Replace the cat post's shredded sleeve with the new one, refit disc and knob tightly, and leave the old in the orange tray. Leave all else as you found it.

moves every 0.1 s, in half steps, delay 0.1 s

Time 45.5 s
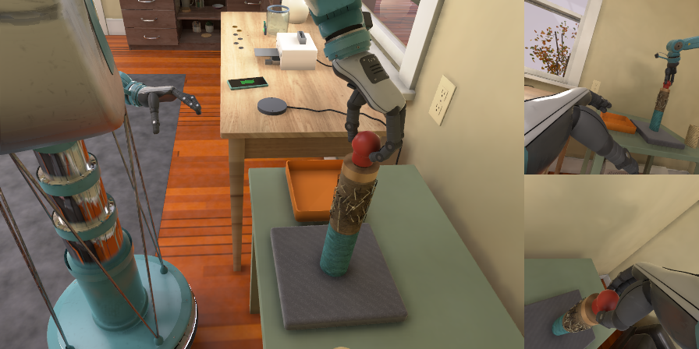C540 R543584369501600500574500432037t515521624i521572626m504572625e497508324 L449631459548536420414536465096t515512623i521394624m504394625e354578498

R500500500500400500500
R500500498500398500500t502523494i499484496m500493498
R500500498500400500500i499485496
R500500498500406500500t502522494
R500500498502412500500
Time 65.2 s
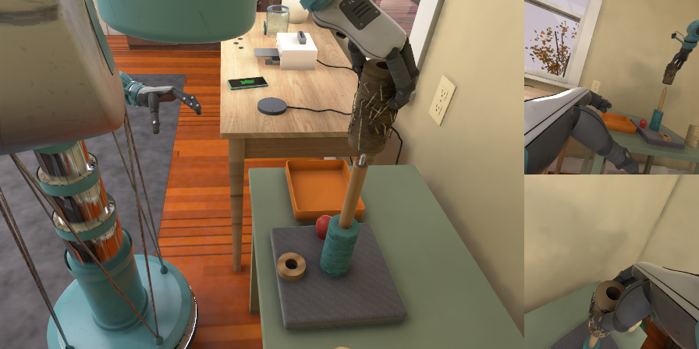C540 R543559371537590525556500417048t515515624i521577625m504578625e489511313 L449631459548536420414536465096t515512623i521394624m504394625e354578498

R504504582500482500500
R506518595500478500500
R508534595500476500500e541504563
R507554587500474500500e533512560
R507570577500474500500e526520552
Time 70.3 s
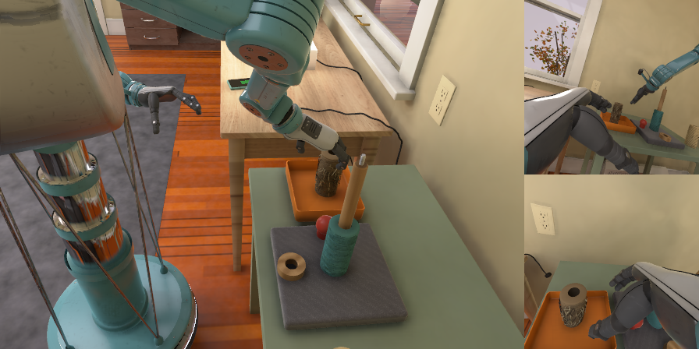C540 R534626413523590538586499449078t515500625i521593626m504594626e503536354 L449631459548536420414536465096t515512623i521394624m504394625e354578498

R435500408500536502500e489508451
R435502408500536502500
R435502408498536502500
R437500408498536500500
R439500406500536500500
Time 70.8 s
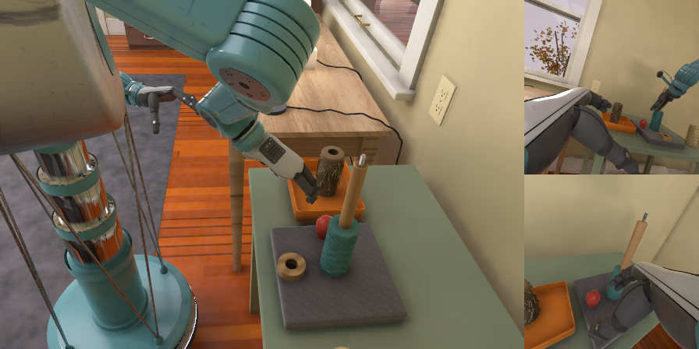C540 R517626388533590528565500424078t515500625i521593626m504594626e500539341 L449631459548536420414536465096t515512623i521394624m504394625e354578498

R446500404500538502500
R463500399498538502500
R482502397498538502500
R502502396500538500500
R519500396500538500500e478470447
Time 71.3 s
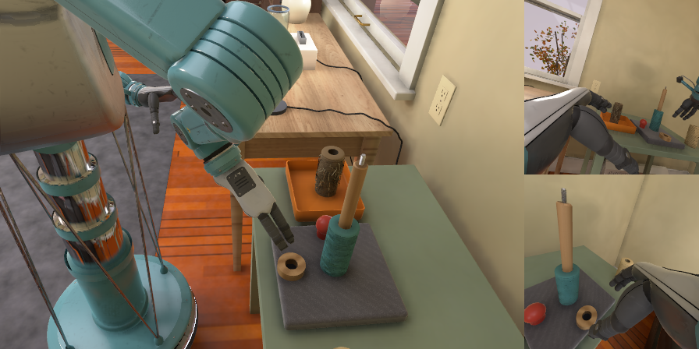C540 R510626360541590515535500406078t515500625i521593626m504594626e493537326 L449631459548536420414536465096t515512623i521394624m504394625e354578498

R529500396500536500500e479466451
R535500397500536502500
R537500397500536502500
R536498399500534500500
R536500399498534500500
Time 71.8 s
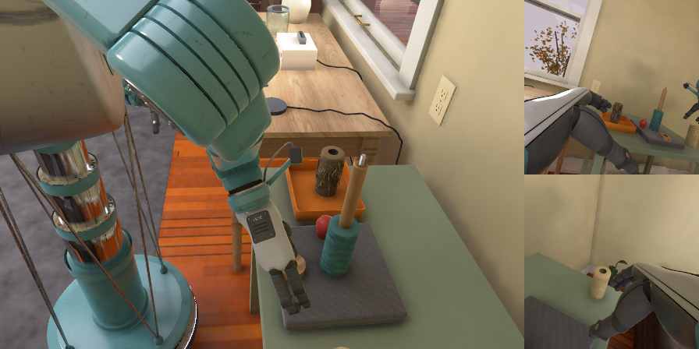C540 R520626328543590500499501400078t515500625i521593626m504594626e487529313 L449631459548536420414536465096t515512623i521394624m504394625e354578498

R535500403498534500500
R528500418500528500500
R523498437500520500500
R514498462500514500500
R507500483
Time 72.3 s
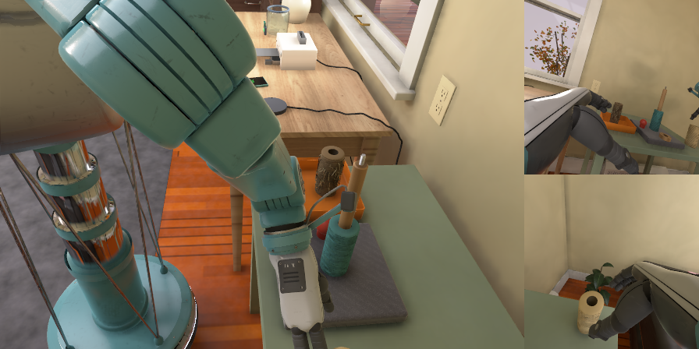C540 R526626311542590491479500402078t515500625i521593626m504594626e484526309 L449631459548536420414536465096t515512623i521394624m504394625e354578498

R504500493500502500500
hold
hold
hold
R502512500t500503500i500497500m500496500
R504526499
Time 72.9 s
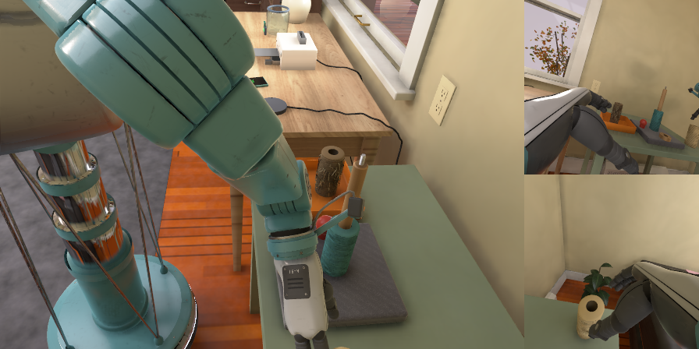C540 R527626310542590491478501403078t515500625i521593626m504594626e484527310 L449631459548536420414536465096t515512623i521394624m504394625e354578498

R511540498498500502500i500497500
R513550494i500500499m500499500e524530535
R517552495t500510500i500494500m500496499e521532537
R521548496t500499500i500501500m500500499e515534536
R519544496t500508500i500494500m500497499e512532533
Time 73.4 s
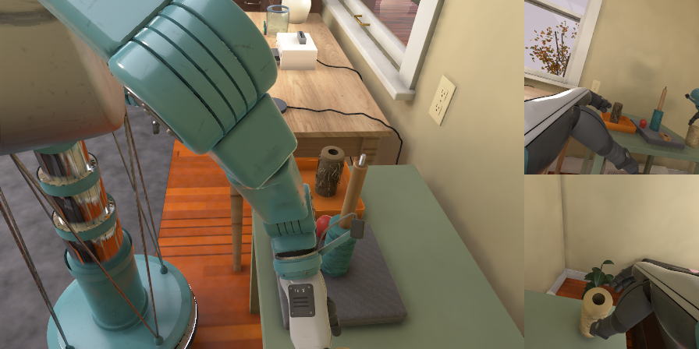C540 R531639309541591490478499403065t516507625i521587626m504588625e489535318 L449631459548536420414536465096t515512623i521394624m504394625e354578498

R515536495t499497500i500502500m500501501
R511524496m500501501
R504512499t500496499
hold
R500500500
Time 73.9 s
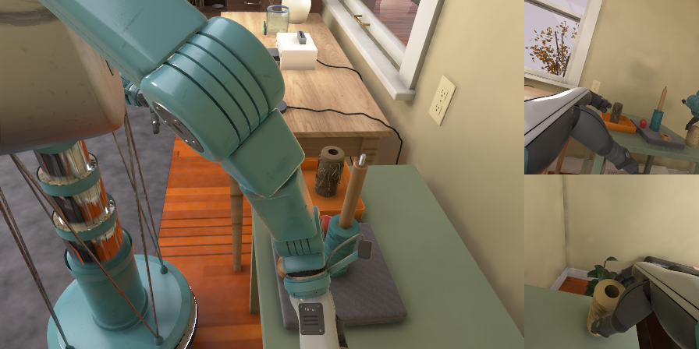C540 R533645308541591490478499403069t515505624i521589626m504589626e490540323 L449631459548536420414536465096t515512623i521394624m504394625e354578498

hold
hold
Rt500507501i500496500m500495500
hold
Rt500506500i500496500
Rt500503500i500496500m500495500
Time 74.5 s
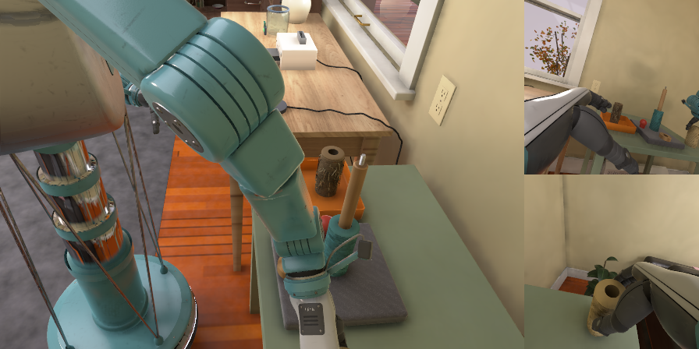C540 R533645308541591490478499403060t515510625i521585626m504585626e490540323 L449631459548536420414536465096t515512623i521394624m504394625e354578498

Rt500503500i500496500m500495500
Rt500503500i500496500m500494500
Rt500503500i500495500m500500499
Rt500498500i500495500
Rt499500500i500499500m500498500
Rt500514498i500492499m500493499
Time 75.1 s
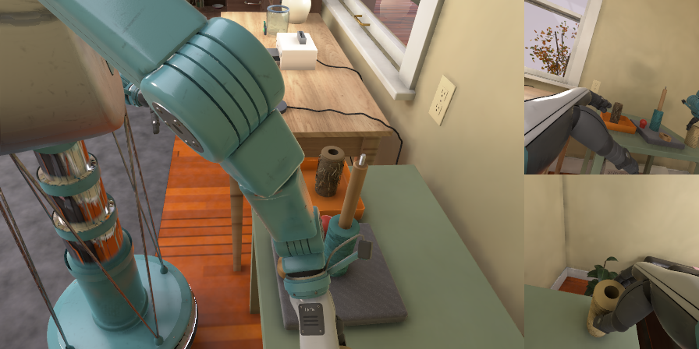C540 R533645308541591490478499403055t515511625i521580626m504582625e490540323 L449631459548536420414536465096t515512623i521394624m504394625e354578498

Rt502530494i499483497m500488498
Rt503539489i499476494m500486496
R500490500i499477495
R500472500t504538489i500474494m500484496
R502448500
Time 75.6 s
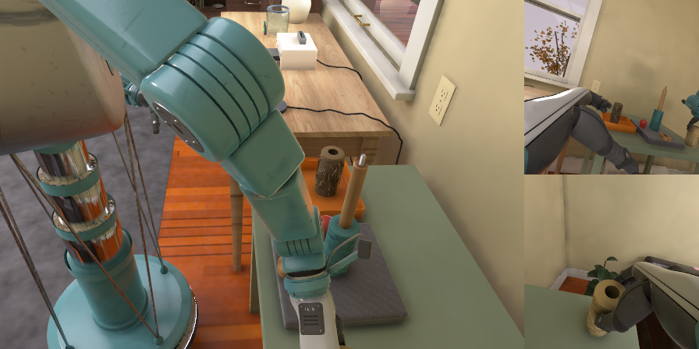C540 R533643309541591490478499403049t515515624i521579625m504579625e490538321 L449631459548536420414536465096t515512623i521394624m504394625e354578498

R504422503500498500500
R514408513500490500500
R529406528500480500500
R541408541500472500500
R546410544500468500500
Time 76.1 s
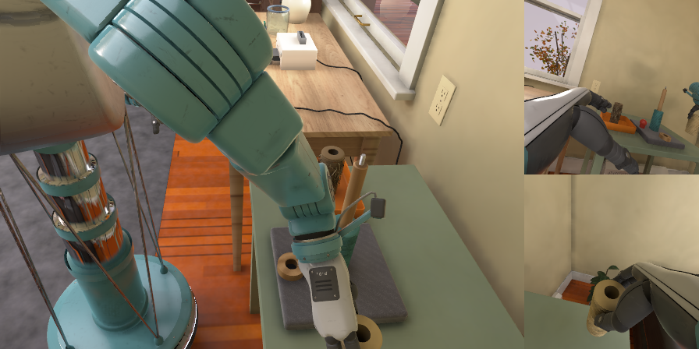C540 R538621313542591494488499401048t515515624i522578625m504578625e485524310 L449631459548536420414536465096t515512623i521394624m504394625e354578498

R548410544500468498500
R546412544500470498500
R546412546500468500500
R546410546500468500500
R543410549502468500500
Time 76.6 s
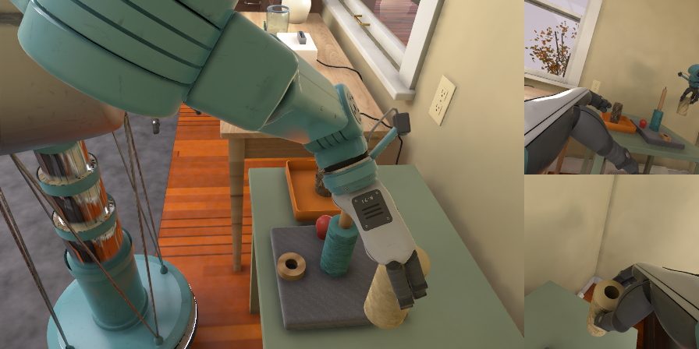C540 R550597326542591507518499402048t515515624i522578625m504578625e480517305 L449631459548536420414536465096t515512623i521394624m504394625e354578498

R534412554502466500500
R521416561500466500500
R505420570500466498500
R487426577500466498500
R472434580500466500500
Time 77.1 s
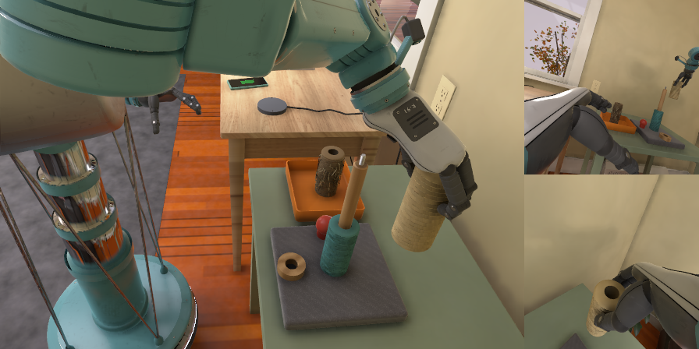C540 R555572345537590521550500414048t515515624i522578625m504578625e478514303 L449631459548536420414536465096t515512623i521394624m504394625e354578498

R461440582500468500500
R459444582502468500500
R463452574502472500500
R467466563500476502500
R477488544500482502500
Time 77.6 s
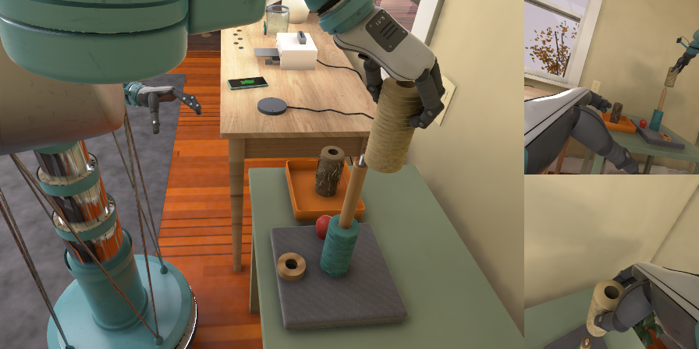C540 R544559366530591530572500430048t515515625i522578625m504578625e479512304 L449631459548536420414536465096t515512623i521394624m504394625e354578498

R489512522e507496505
R496522507e506498503
R500514502e502500500
Re500502500
R500498500500498500500
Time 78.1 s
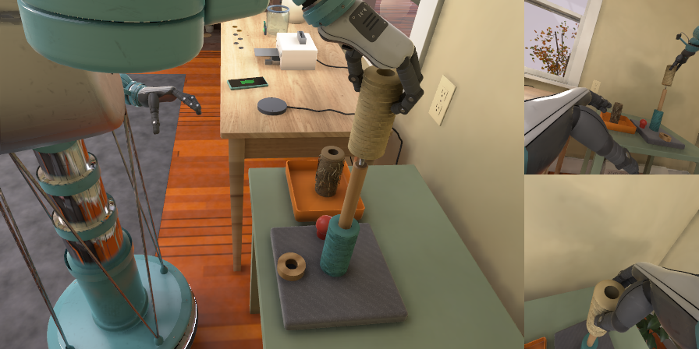C540 R543562369528591531574500433048t515515625i522578625m504578625e480512304 L449631459548536420414536465096t515512623i521394624m504394625e354578498

hold
hold
R498512500
R496526499
R496532499
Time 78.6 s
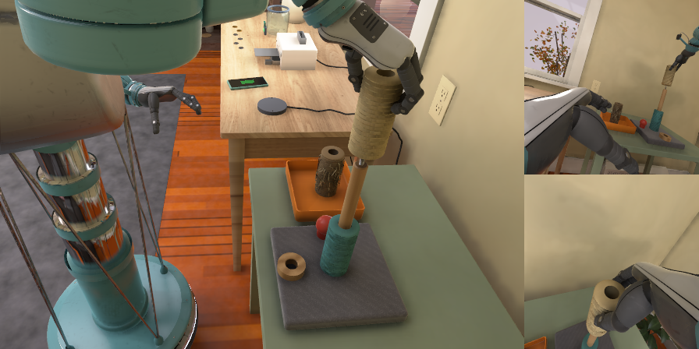C540 R543563369528591531575500434048t515515625i522578625m504578625e480513304 L449631459548536420414536465096t515512623i521394624m504394625e354578498

R498534500
R500540500
R500550500
R500568500
R502584500e519512516
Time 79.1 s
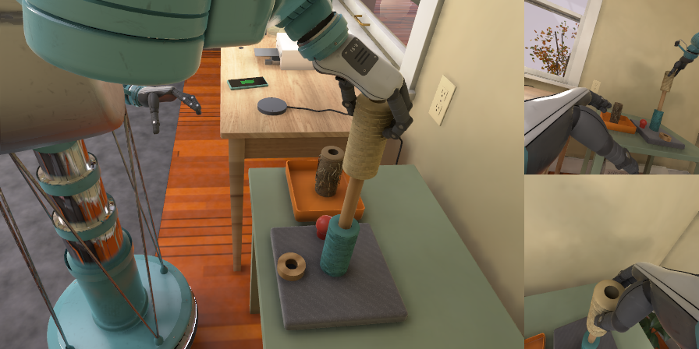C540 R543575369528591531575500434048t515515625i522578625m504578625e482515306 L449631459548536420414536465096t515512623i521394624m504394625e354578498

R502592500e524514523
R502592500e525522527
R498584500e522522525
R500568500
R500548500
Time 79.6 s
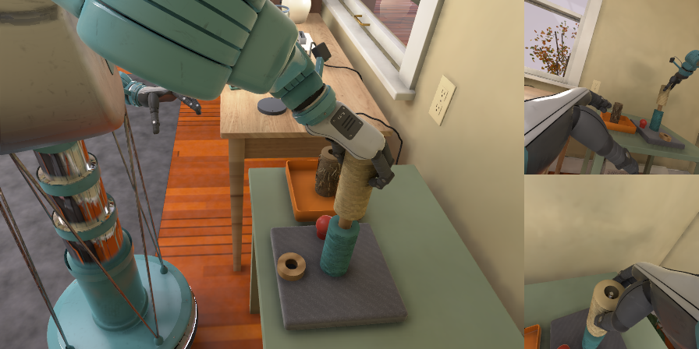C540 R543599369528591532575500434048t515515625i522578625m504578625e488520312 L449631459548536420414536465096t515512623i521394624m504394625e354578498

R500532500
R500516500
hold
hold
R500500500500502500500t502520497i498487498m501493499
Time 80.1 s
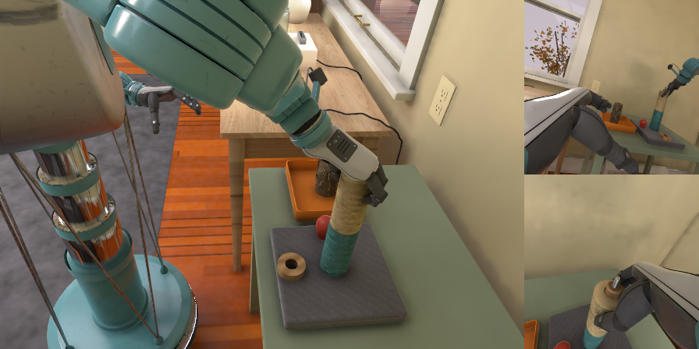C540 R543605369528591532575500434048t515515625i522578625m504578625e489522314 L449631459548536420414536465096t515512623i521394624m504394625e354578498

R500500500500504500500t499500500i500499500m500499500
Rt500499500i500501500m500501500
R500500500t500499500i501502500m500502500
R500498500t500499500i500502500m500502500
R498496498t500499500i500502500m500502500
R495484495t500492499i500508500m500509500
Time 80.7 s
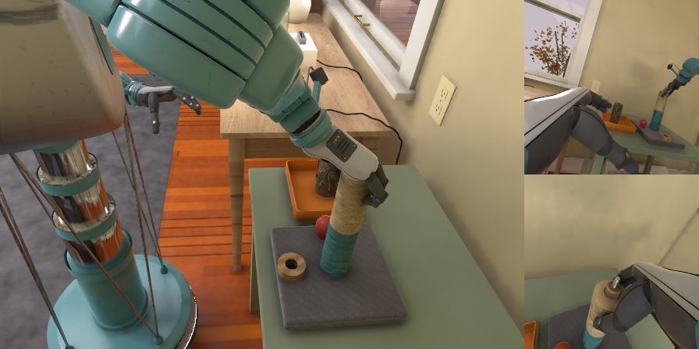C540 R543605369528591531574500432055t515511625i522581625m504581625e489522314 L449631459548536420414536465096t515512623i521394624m504394625e354578498

R490468490500496498500t500489499i500513500m500513500
R483446480t500489500
R477428473500500500500t500494500i499505500m500505500
R460426476500504502500
R448438484500508502500
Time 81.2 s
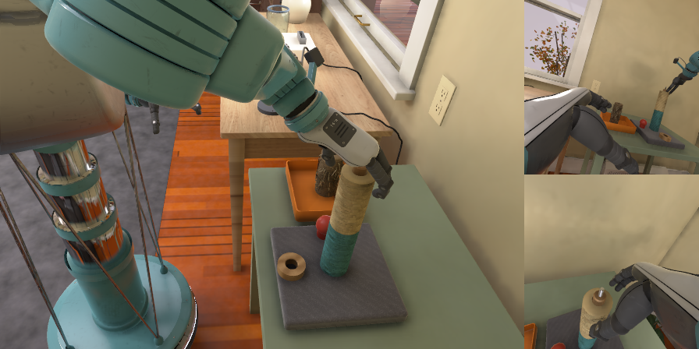C540 R537590363529591531574500433079t515500624i521593626m504593625e480517304 L449631459548536420414536465096t515512623i521394624m504394625e354578498

R442480495500514500500
R440526504500520500500
R449568508498522502500
R464592507497524504500
R473604505500526502500e558544567
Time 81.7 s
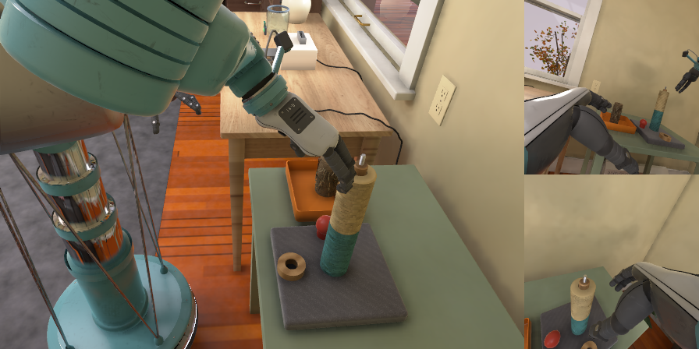C540 R523598363533591525561500421078t515500624i521593626m504593625e484521309 L449631459548536420414536465096t515512623i521394624m504394625e354578498

R476606506500526502500
R479604504498524502500
R479604504500524502500
R479602504500524502500
R479598504500522502500
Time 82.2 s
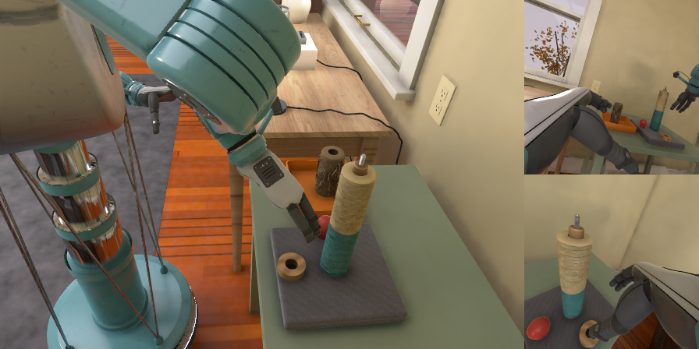C540 R518627364537591516541500409078t515500624i521593626m504593625e494537327 L449631459548536420414536465096t515512623i521394624m504394625e354578498

R483582505500518502500
R487562504500514502500
R492538500500510502500
R496518501
R500506500
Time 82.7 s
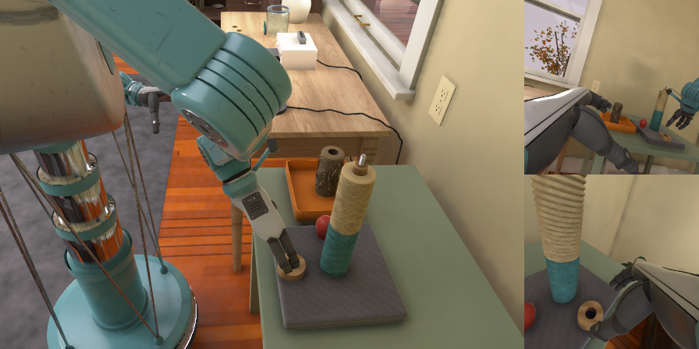C540 R515642365537592512530500405078t515500624i521593626m504593625e493547335 L449631459548536420414536465096t515512623i521394624m504394625e354578498

R500502500500500500500
hold
hold
R504514501t500504500i500496500m500496500
R510530502t500509501m500497500
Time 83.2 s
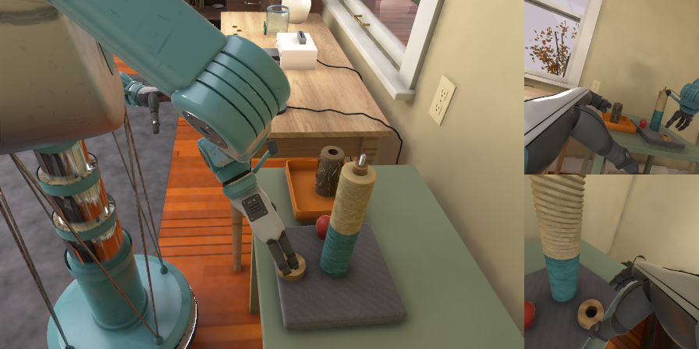C540 R515643365538592512530500405077t515500624i521592626m504592625e493548336 L449631459548536420414536465096t515512623i521394624m504394625e354578498

R517544505t500503500i500499500m500498500
R521552506t500505500i500498500m500499500
R519552506t500499500i500499500
R517544505t500499500
R511530504
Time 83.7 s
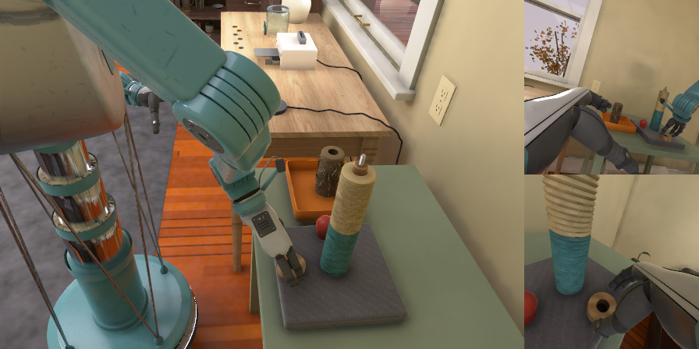C540 R520657366537592512530500405069t515505625i521589626m504590625e491556344 L449631459548536420414536465096t515512623i521394624m504394625e354578498

R506514503
R502504500
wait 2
R500500500t500504500i500496500m500495500
hold
Rt500504500i500496500m500495500
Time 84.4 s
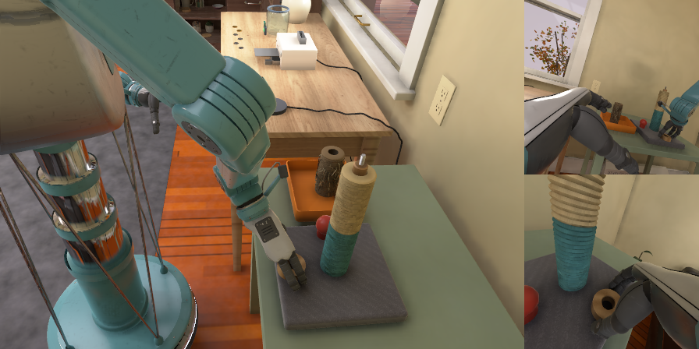C540 R521658366537592512530500405066t515506625i521587626m504587625e490557345 L449631459548536420414536465096t515512623i521394624m504394625e354578498

Rt500504500i500496500m500495500
Rt500504500i500496500m500495500
Rt500504500i500496500m500495500
Rt500504500i500495500m500495500
Rt500504500i500495500m500495500
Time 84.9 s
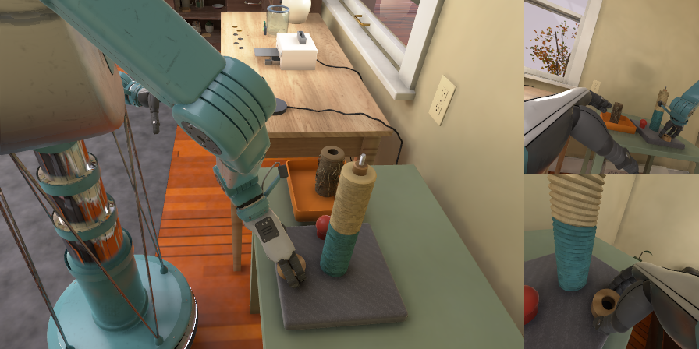C540 R521658366537592512530500405054t515511625i521581626m504580626e490557345 L449631459548536420414536465096t515512623i521394624m504394625e354578498

Rt500499500i500495500m501500500
Rt500506499m500498499
Rt501522497i500488498m500493498
Rt503536492i500480496m500488497
R500490500t503538490i499477494m501487497e508492502
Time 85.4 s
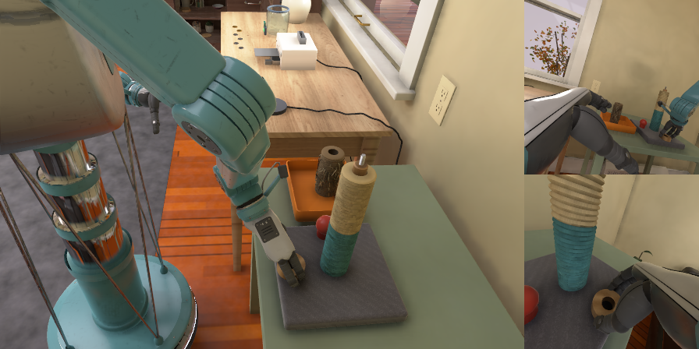C540 R521658367537592512530500405049t515514624i521578626m504579625e490557345 L449631459548536420414536465096t515512623i521394624m504394625e354578498

R500474500t503539489i499475493m501484496
R499452506500498500500i499474493
R493432515500494500500
R491416527500490500500i499475494
R487408534500486500500
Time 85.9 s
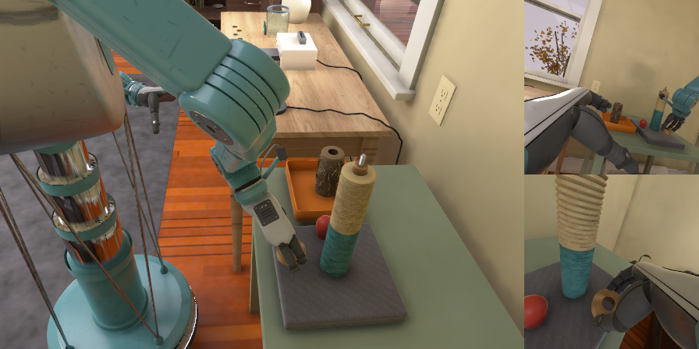C540 R519641371537592514535500406048t515514625i522577625m504578625e494548340 L449631459548536420414536465096t515512623i521394624m504394625e354578498

R484404540500484500500
R484404542498484500500
R483404544498482500500
R483404544500482500500
R491402537500482500500
